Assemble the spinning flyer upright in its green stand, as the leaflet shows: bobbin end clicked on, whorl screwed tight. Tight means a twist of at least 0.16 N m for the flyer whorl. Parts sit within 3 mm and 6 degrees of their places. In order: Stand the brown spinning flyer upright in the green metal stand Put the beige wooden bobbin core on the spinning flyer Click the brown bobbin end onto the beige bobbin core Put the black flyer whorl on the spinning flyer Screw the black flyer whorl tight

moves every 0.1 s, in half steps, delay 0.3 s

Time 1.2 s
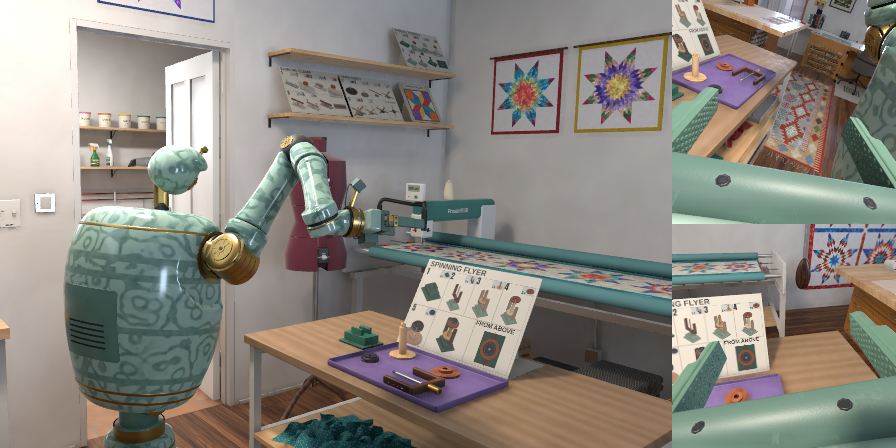C506 R538539595588511545547476415110e471497630 L399577703582509443444494418110e295610713

hold
R499494498e488486490 L499492498e496490502
R498480496e470458473 L499478498e492470502
R497462495502500499500e455434461 L498462496502500499500e489448501
R495448496e450426461 L496450497e489438501
R497444499e451430467 L499444498e493438504
R501450502e460438471 L500448500e496442500
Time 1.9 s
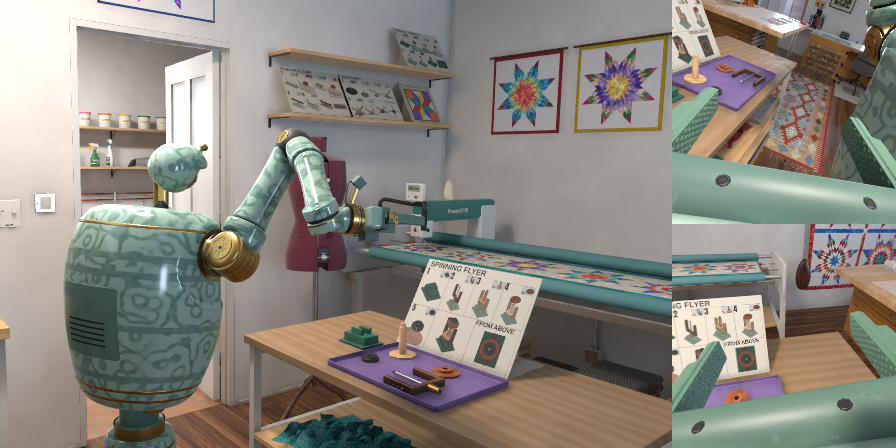C506 R538536594588511545547475415110e469493627 L399574703582509443444494418110e295607714

R501458502e470444473 L501458502e495448498
R500466500e475446470 L501466502e493450495
R501478502498500501500e482454469 L500478500e494460492
R501492502e487474480 L500494500498500501500e495480496
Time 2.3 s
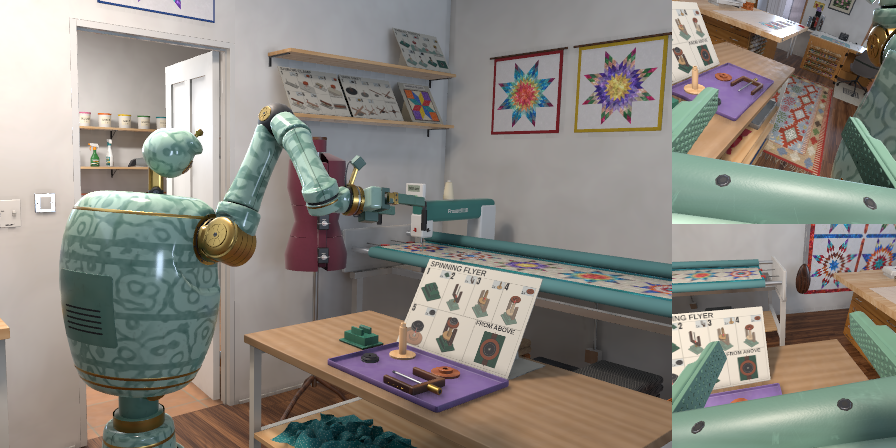C506 R538525594588511545547476415110e459479619 L399563703582509443443495418110e293594714

hold
L501500502
hold
hold
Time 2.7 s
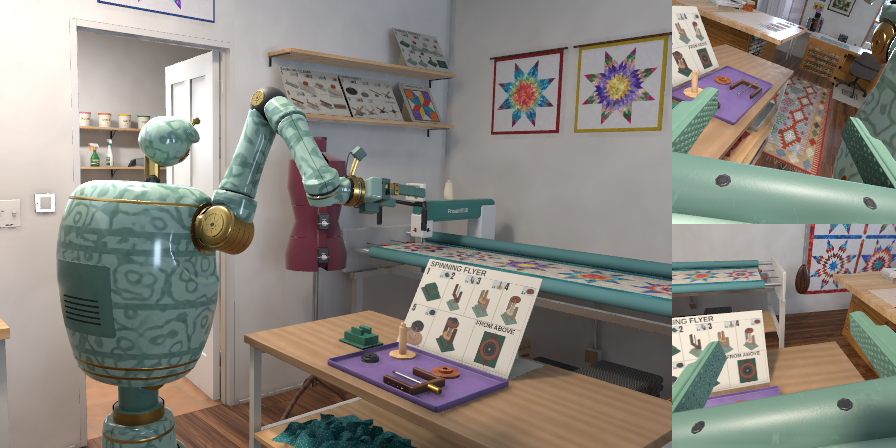C506 R538522594588511545547475415110e455470614 L399560703582508443443494418110e292586713

B501498497
B504491488
B508482475
B512472461
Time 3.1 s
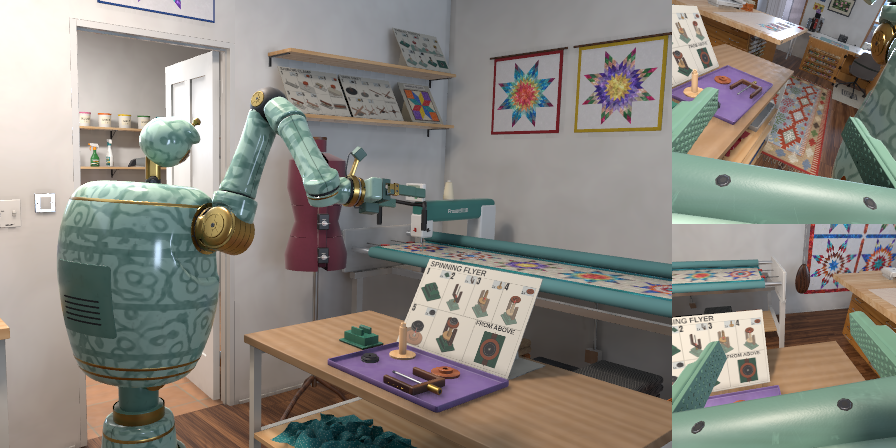C506 R538522594589511545547475415110e455470614 L399560703582509443443494418110e292587713

B515463448
B518455438
B520450431
B521445425
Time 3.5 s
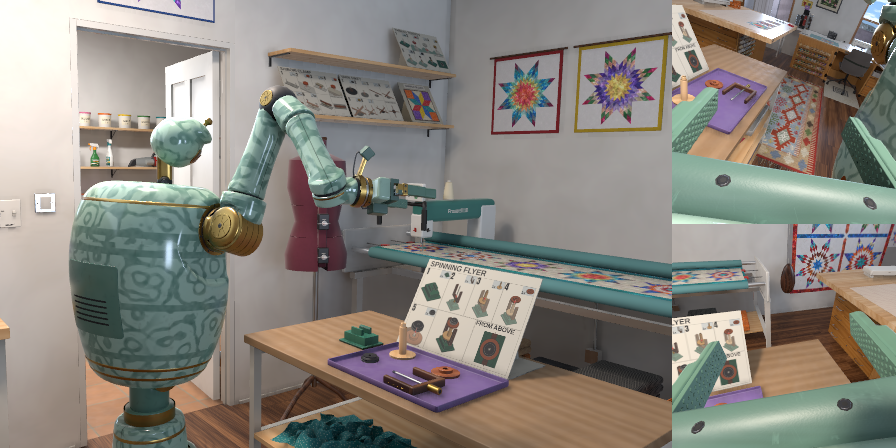C506 R544521580592511537539475411110e462470608 L415560700577508436437494423110e306587717

B522444422
B522442420
B521445425
B521448429
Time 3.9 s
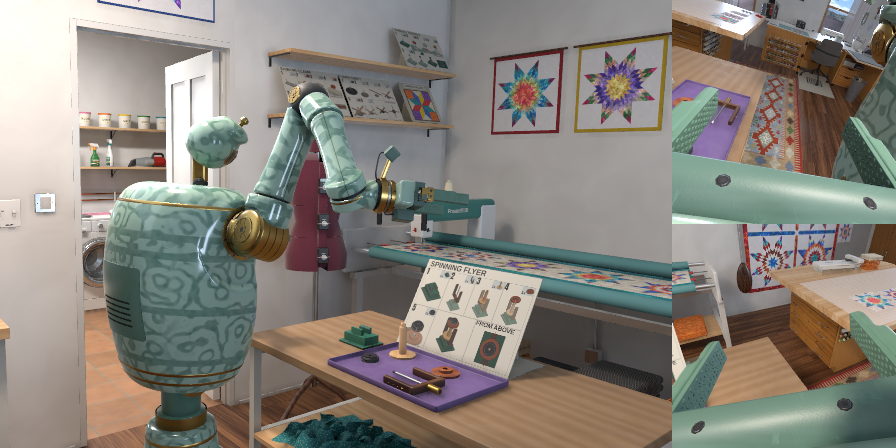C506 R555522547597511521523475406110e480470587 L449560688564508424424494435110e348587725

B519455437
B516462447
B512470458
B509479471
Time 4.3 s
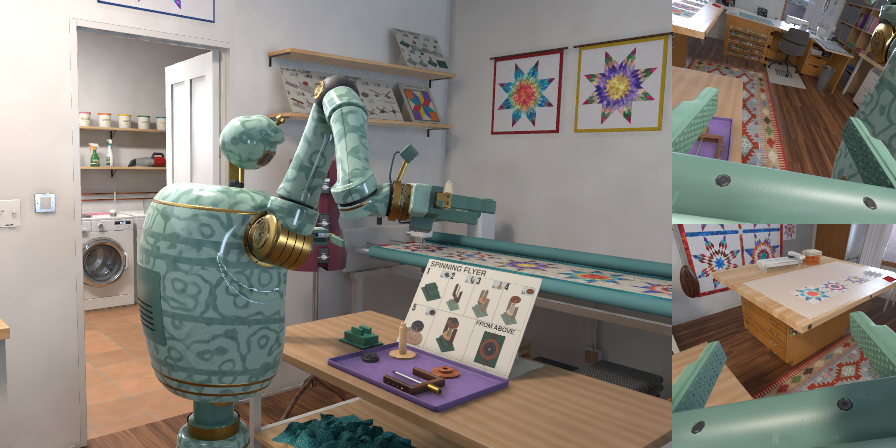C506 R560522499599512497500475403110e495470559 L492560662544509411411494456110e398587723

B505489486
hold
hold
hold
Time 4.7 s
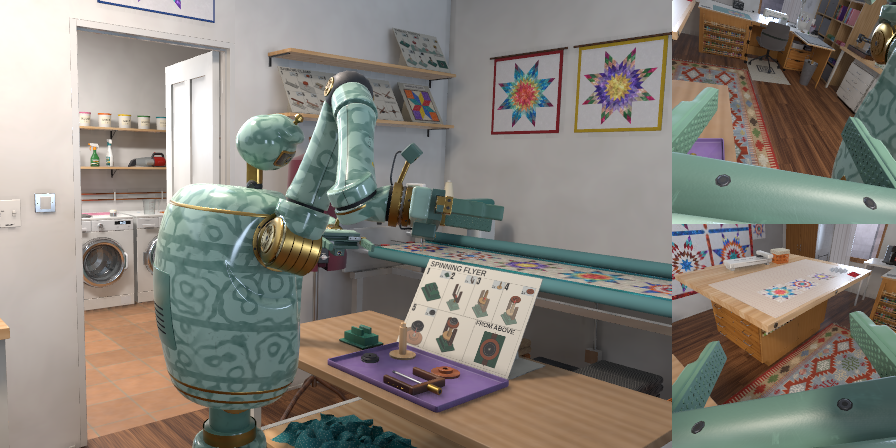C506 R559522478598512486489475404110e501470542 L508560647534509406406494466110e425587717

hold
hold
hold
hold
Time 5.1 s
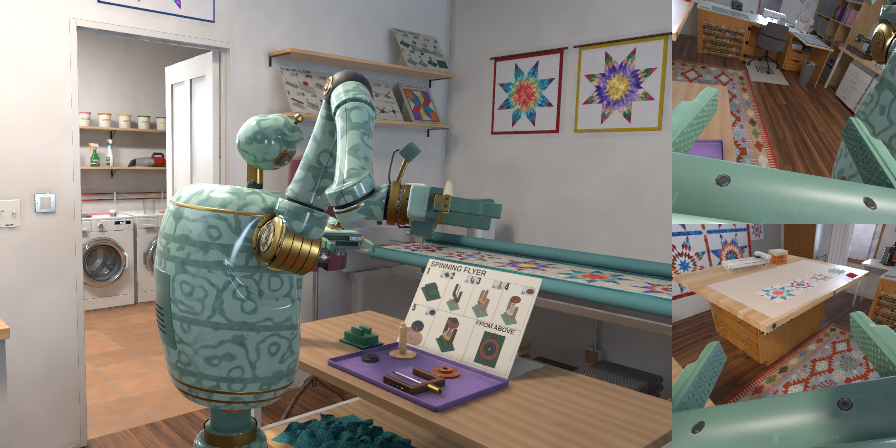C506 R558522478598511486489475404110e502470541 L508560647534508406406494466110e427587717

hold
hold
L500504500495494503500
L501512502489486506500
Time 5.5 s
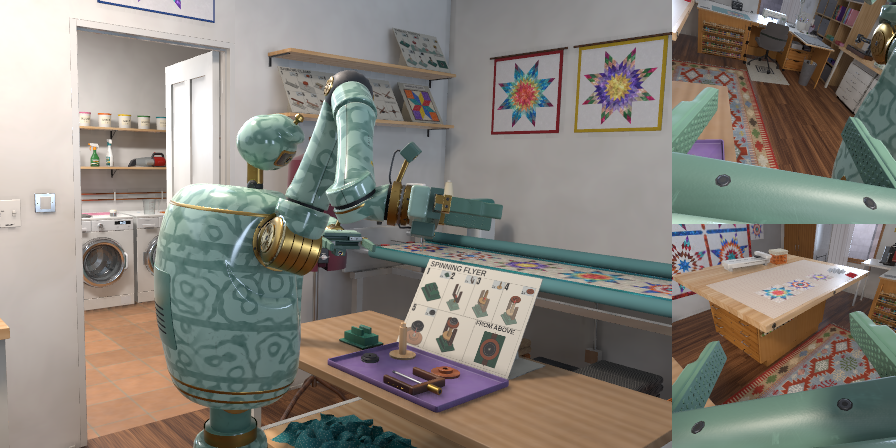C506 R558522478598511486489475404110e502470541 L508560647534508406406494466110e426587717

L502524504481474510500
L506532503470464516500
L513540502462460518500
L518542500458460520460
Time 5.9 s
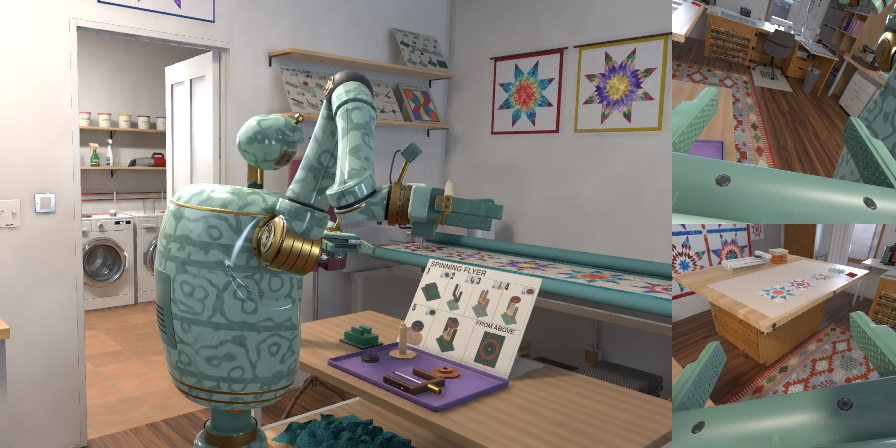C506 R558522478598511486489475404110e502470541 L508562647540505408409490460110e424588716

L521544498456462523460
L523544497454466524460
L525544496453468522460
L527546495451470523465
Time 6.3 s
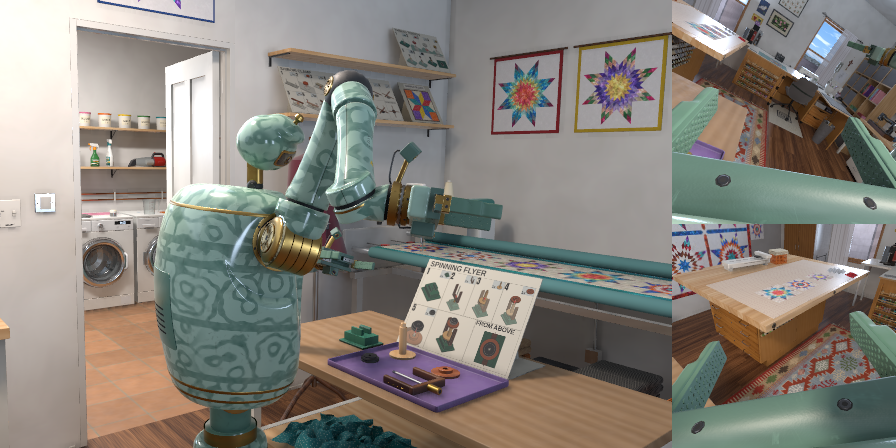C506 R558522478598511486489475404110e502470541 L511570648564489424426464443095e410596708

L530546493450474526500
L532546492450478529500
L533544490448482530500
L533546490448484530500
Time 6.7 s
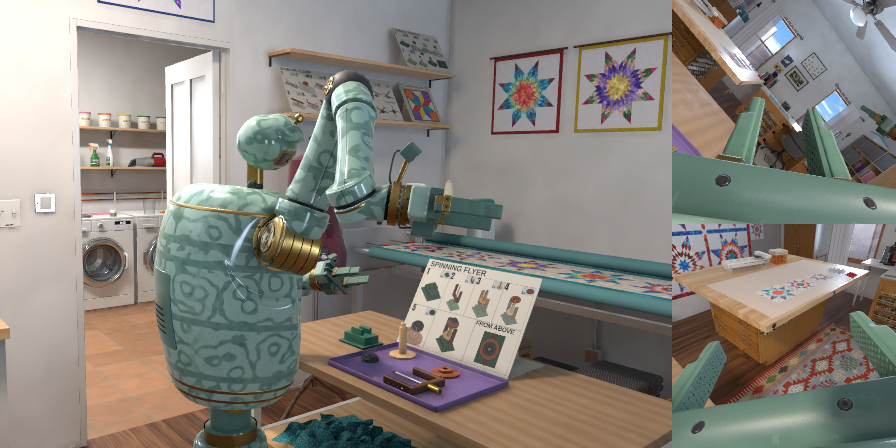C506 R558522478598511486489475404110e502470541 L517579647582478447448434447035e403605696

L535548489449486531500
L535550489450488533500
L537548485449492536500
L536548483451494537500
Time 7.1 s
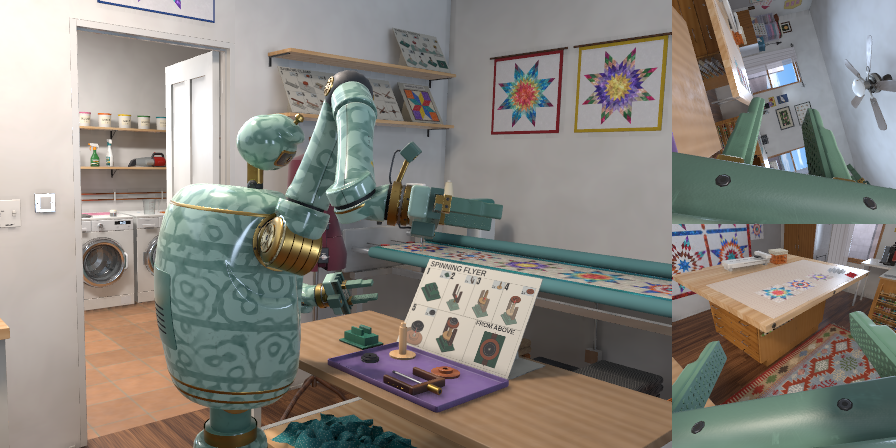C506 R558522478598511486489475404110e502470541 L524588644592480466470409472035e408606696

L535546481452496538500
L537546481453500540500
L536546479455502544500
L536546479456502546500
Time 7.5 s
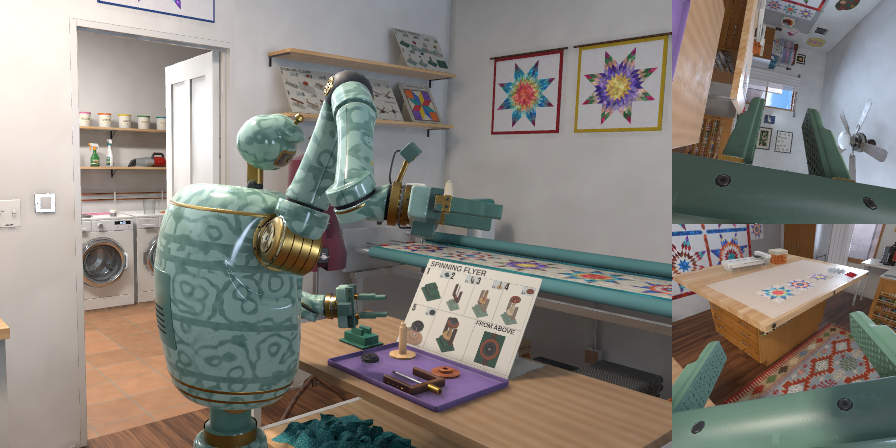C506 R558522478598511486489475404110e502470541 L532599641597493476495400507035e416609693

L535544477459504546500
L534542475461504550500
L533542476466504552500
L532542474467506553500
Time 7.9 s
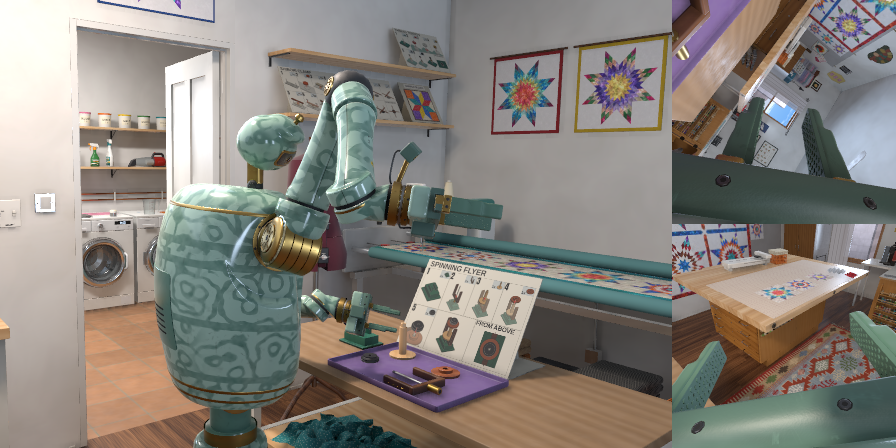C506 R558522478598511486489475404110e502470541 L539608637595515474525411538035e427609693

L530542475470506554500
L527540474471506556500
L524538476474506559500
L522538477479506559500
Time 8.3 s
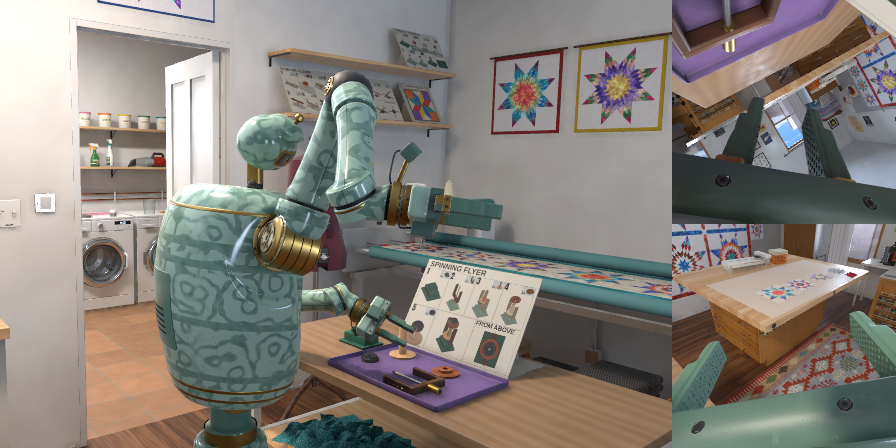C506 R558522478598511486489475404110e502470541 L547618632584540464554438557035e442605696

L519538481483506558500
L515534481486506555500
L509524486490504541500
L503516492494502528500
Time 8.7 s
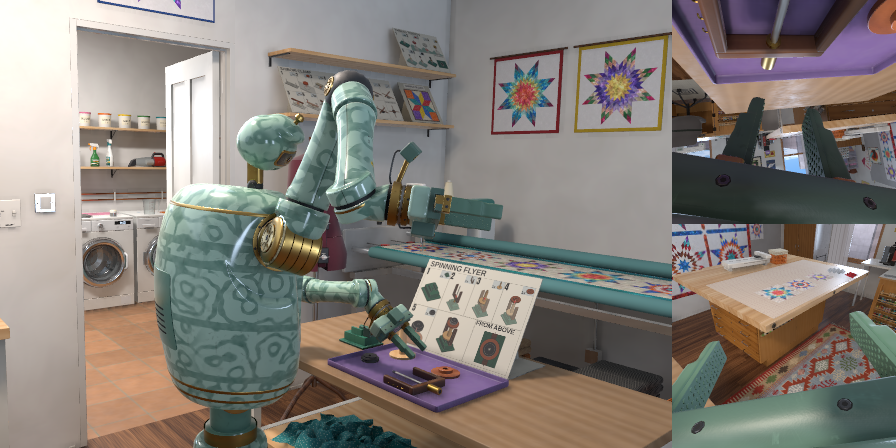C506 R558522478598511486489475404110e502470541 L551625628565561454573470562035e458596697

L498508496498502514500
hold
hold
L499510503
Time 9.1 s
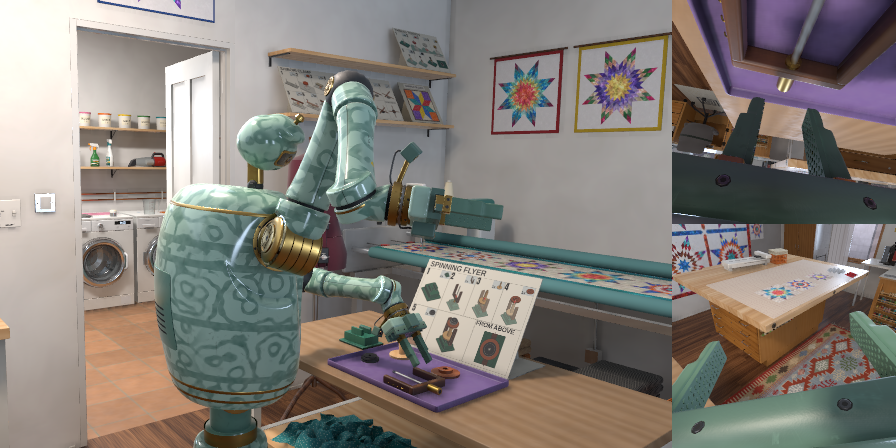C506 R558522478598511486489475404110e502470541 L554631625541574447579500561035e470589694

L498522505
L497538508
L496546509
L497548506
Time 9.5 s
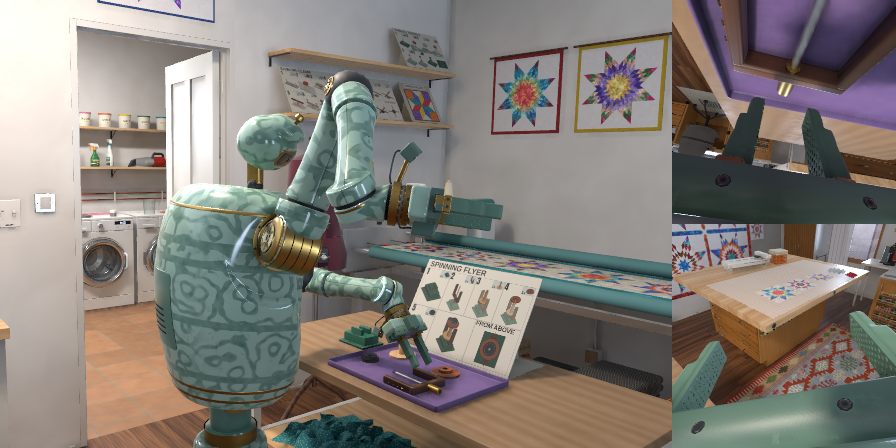C506 R558522478598511486489475404110e502470541 L554633625540574447580500560035e470589693

L497542504
L498530501
L498518501
hold
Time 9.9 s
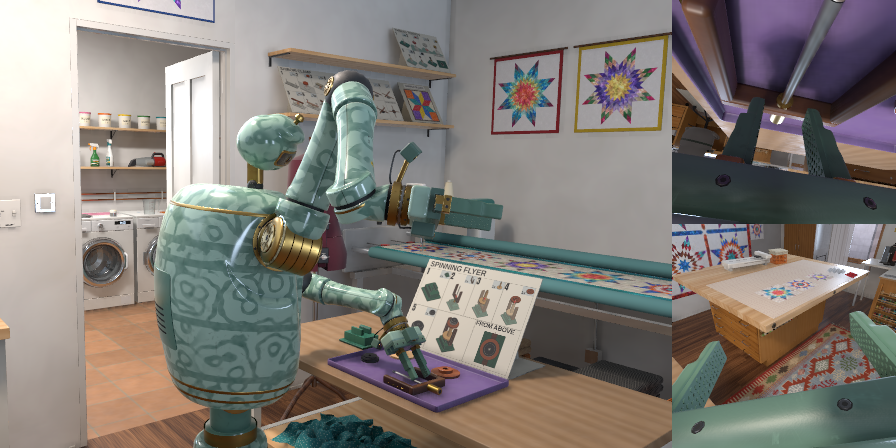C506 R558522478598511486489475404110e502470541 L553642626540574446580500560035e468593692

L500502500
L500500500
L500500500500502500465
hold
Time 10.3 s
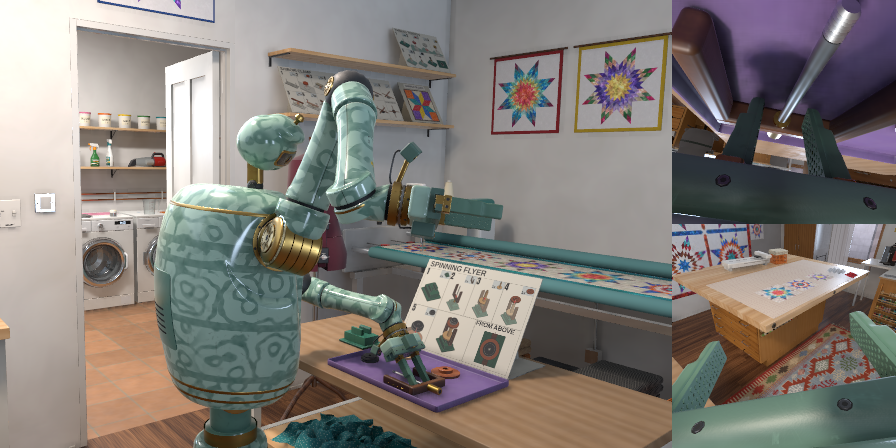C506 R558522478598511486489475404110e502470541 L553646627540574447580500560035e468594690

hold
hold
hold
hold
hold
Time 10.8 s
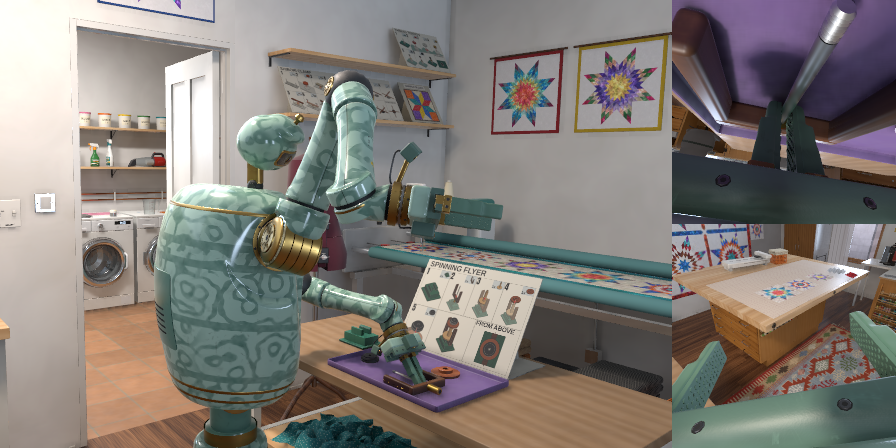C506 R558522478598511486489475404110e502470541 L553646627540574446580500560007e468594690

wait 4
L497496499
hold
L500498500
hold
L500496500
L498488501
L498476501502500499500
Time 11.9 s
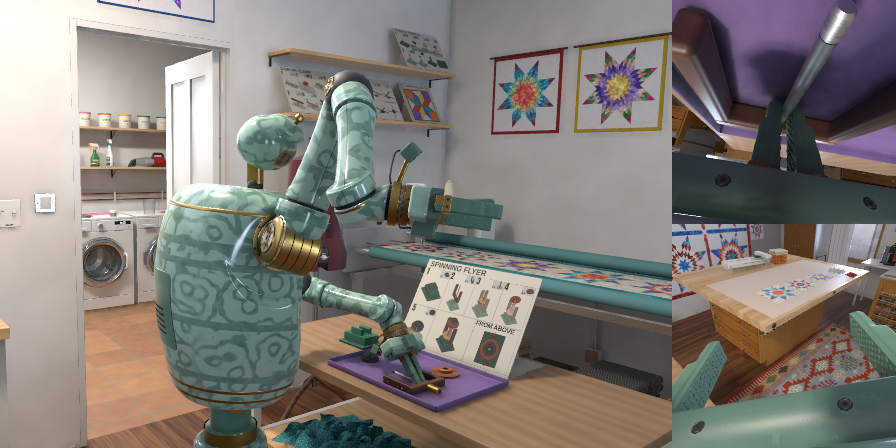C506 R558522478598511486489475404110e502470541 L553646627540574446580500560007e468594690

L496454502506504499500
L495434507513512500500
L485426524526524498500
L474428541538534496500
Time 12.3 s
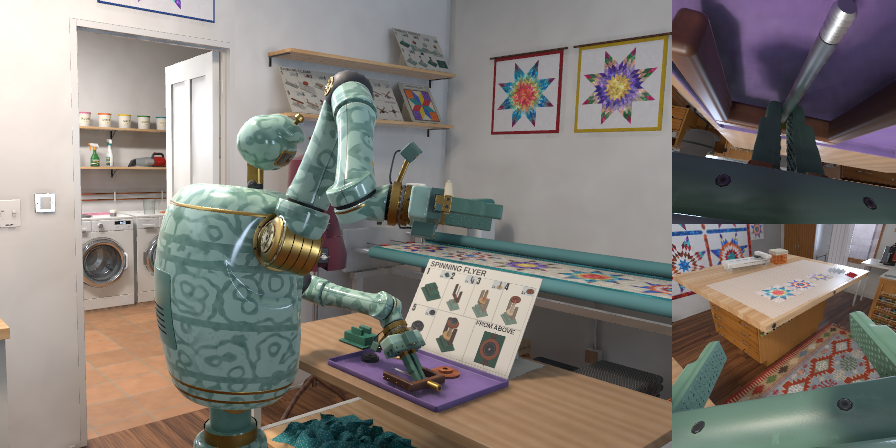C506 R558522478598511486489475404110e502470541 L553644627540575447580500560007e468594691

L464440557546536496500
L461448568546538496500
L460458575547538496500
L461464581548538493500
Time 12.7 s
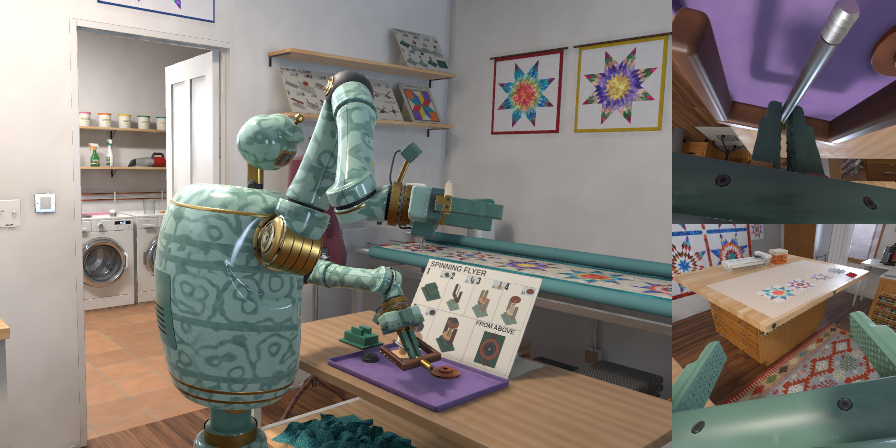C506 R558522478598511486489475404110e502470541 L549628633533584457589486543007e472584698

L460468584548538493500
L463472585548536493500
L466478586548536493500
L469480586548534493500
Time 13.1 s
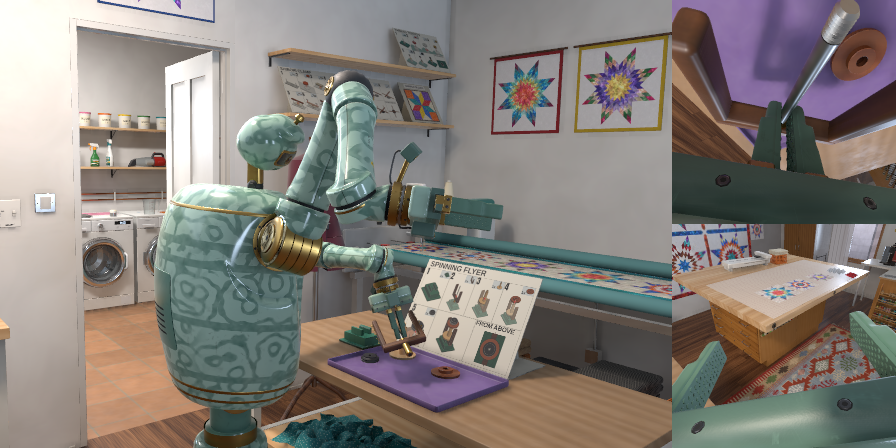C506 R558522478598511486489475404110e502470541 L541620648529594480596473511007e471572706

L470482590550534492500
L472486589550534492500
L475488590550534492500
L475490590552532491500
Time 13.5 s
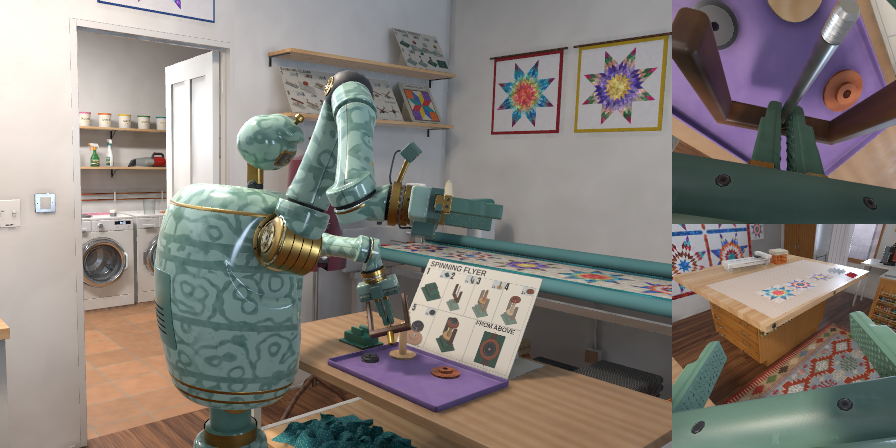C506 R558522478598511486489475404110e502470541 L534616666532595504592470477007e465564714

L478494588551530489500
L482498586551530489500
L485502583550530492500
L487506574545526492500
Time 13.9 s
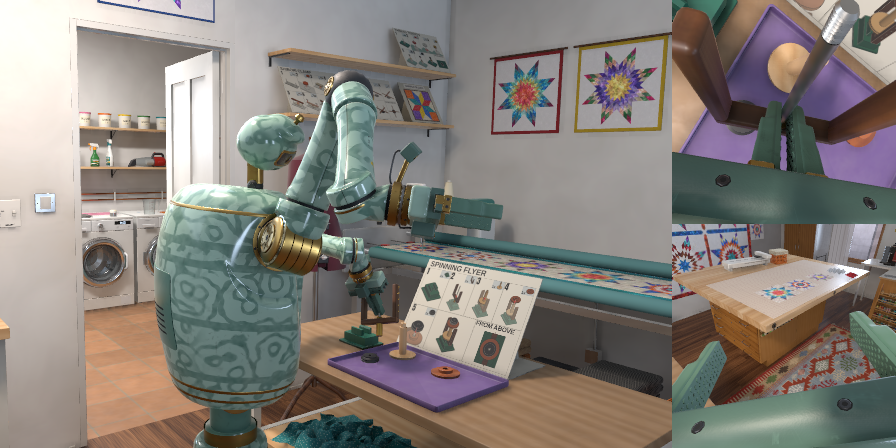C506 R558522478598511486489475404110e502470541 L529614684542586528581478446007e456561720

L492508554535520493500
L497508533522512495500
L498506514511506499500
hold
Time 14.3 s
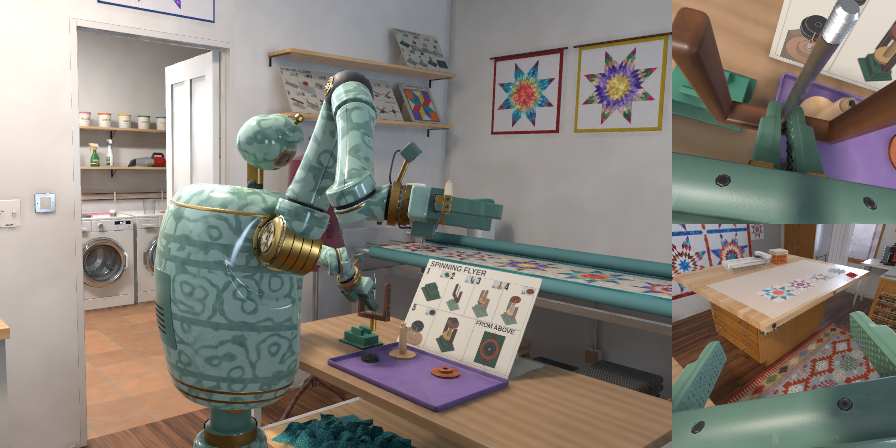C506 R558522478598511486489475404110e502470541 L526615701554571545567496426007e445562724

hold
hold
L495498507
L492498520
L485500537501500497500
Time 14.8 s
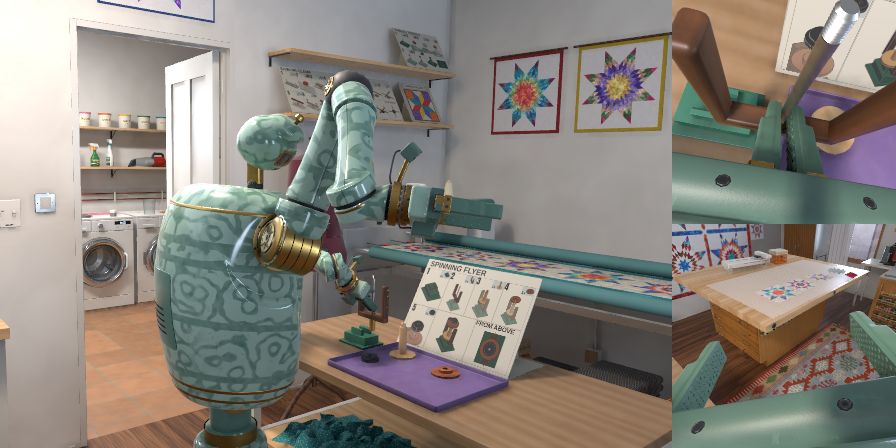C506 R558522478598511486489475404110e502470541 L526616704557567548564500423007e442562725

L479500551
L475502560
L475502565
L478508557502502499500
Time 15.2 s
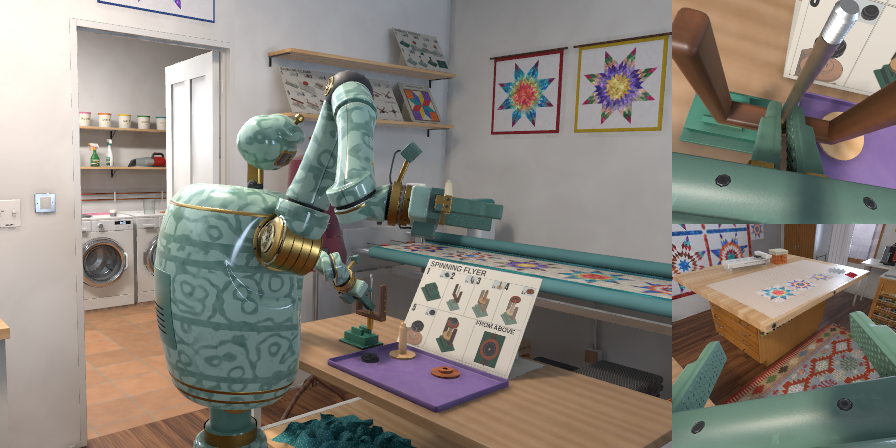C506 R558522478598511486489475404110e502470541 L524616709557567548564500423007e438561726

L482516543
L488524524
L496526509e500502500
L498522501
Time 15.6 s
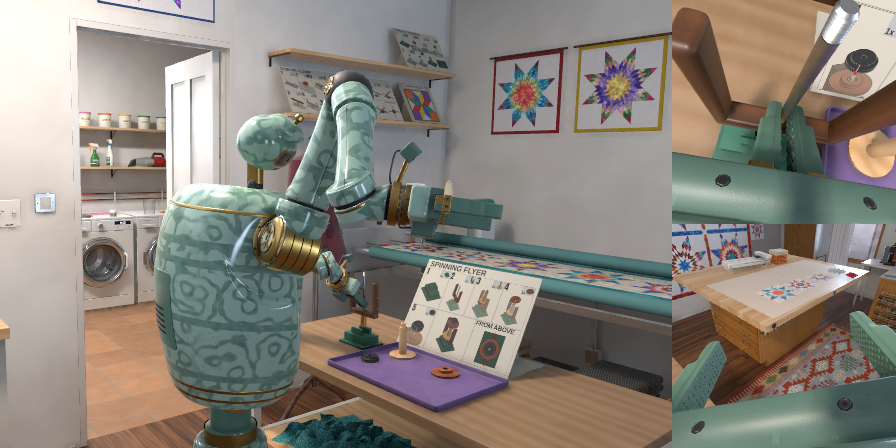C506 R558522478598511486489475404110e502470541 L519618721558566548563500423007e427558728

L500512500
L499506498
hold
hold
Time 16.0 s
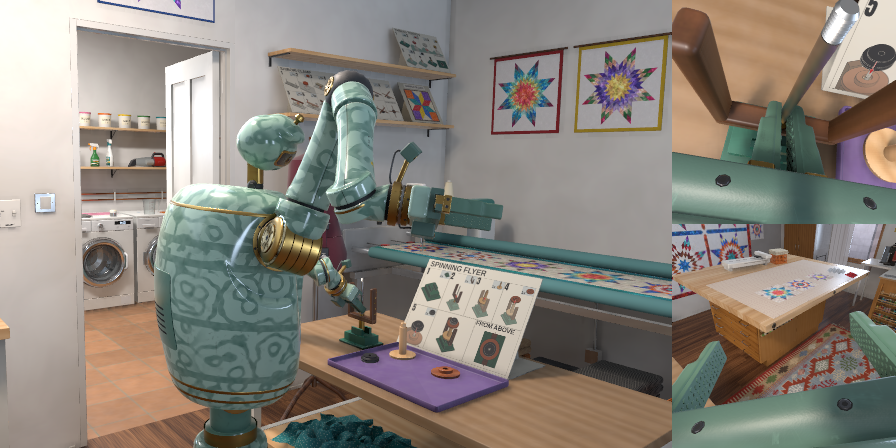C506 R558522478598511486489475404110e502470541 L518622724558566548563500423007e426559728

hold
L499500498
L501504497
L501508497
L501508497
L500498500
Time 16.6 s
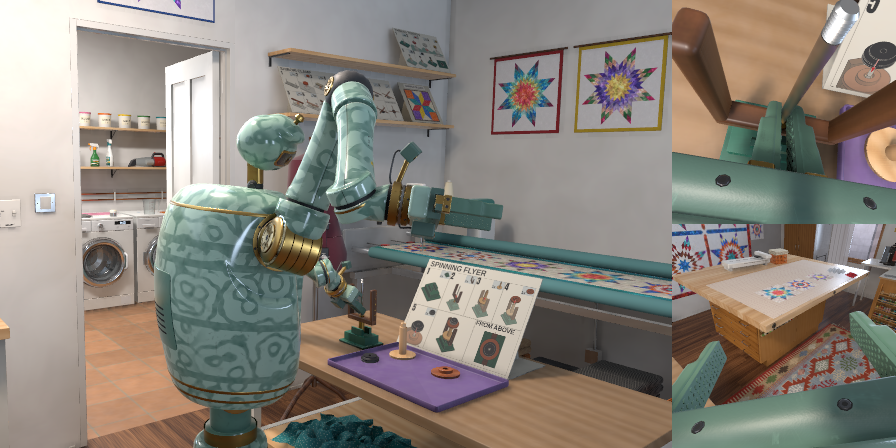C506 R558522478598511486489475404110e502470541 L518623723558566548563500423007e426559728

L500498500
hold
hold
hold
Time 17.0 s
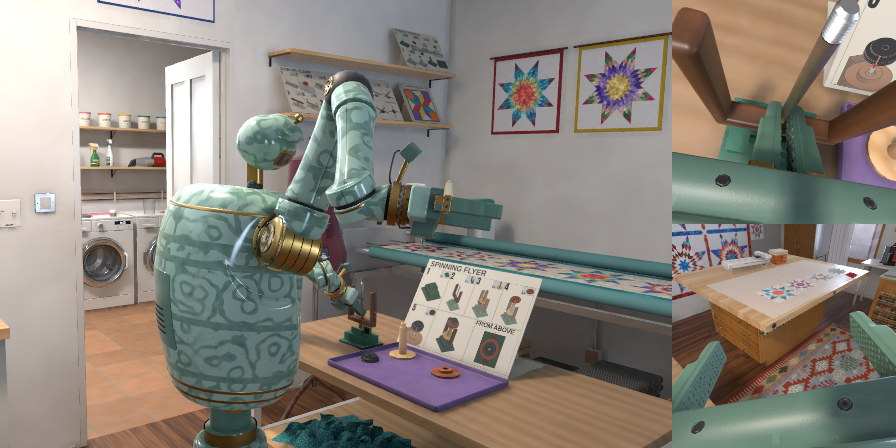C506 R558522478598511486489475404110e502470541 L518625723558566548563500423007e427560728

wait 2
L499494498499500498500
L499490498
L500490500
hold
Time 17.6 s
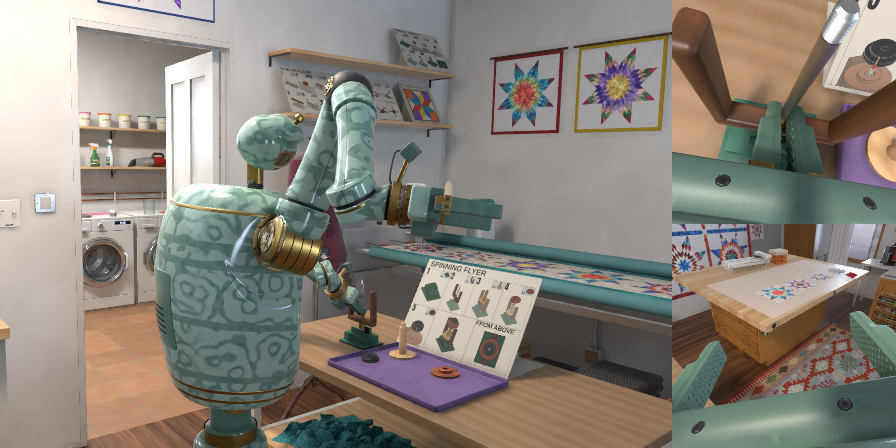C506 R558522478598511486489475404110e502470541 L518624723558566548563500423007e427560728

hold
hold
L499500498
L499504498
L500508500
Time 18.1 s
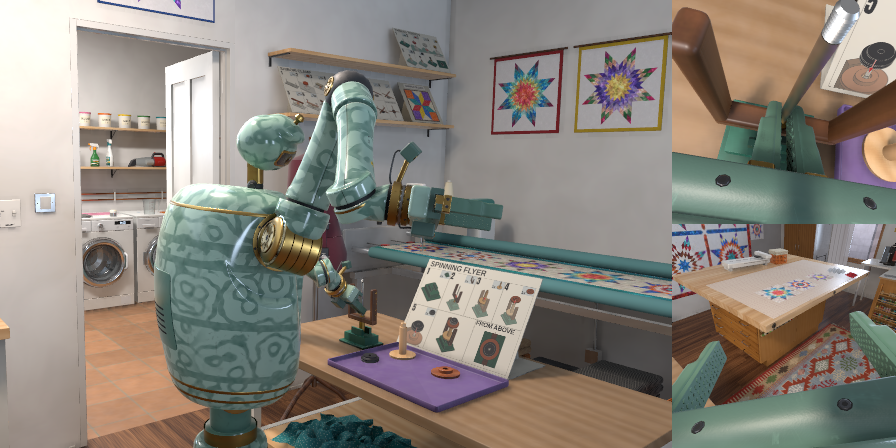C506 R558522478598511486489475404110e502470541 L518623723558566547563499423007e426559728

L500510500
L499510498
L500498500
L500498500
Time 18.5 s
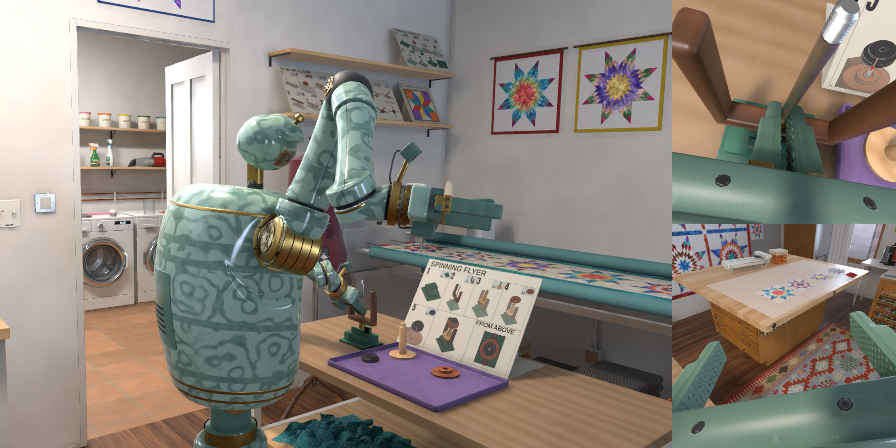C506 R558522478598511486489475404110e502470541 L518624723558566548563500423007e427560728

hold
hold
hold
hold
